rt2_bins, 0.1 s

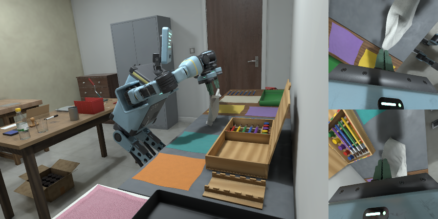R 551 -81 219, 25 0 -97, -94 23 -24, 2. L 542 111 227, 26 -9 -96, -94 -26 -23, 2. Base. Camera 928 -1428 495, -46 85 -25, 89 45 -9

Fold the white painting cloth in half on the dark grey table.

0 125 125 135 128 125 128 255 126 127 134 132 125 129 255 128 128 128
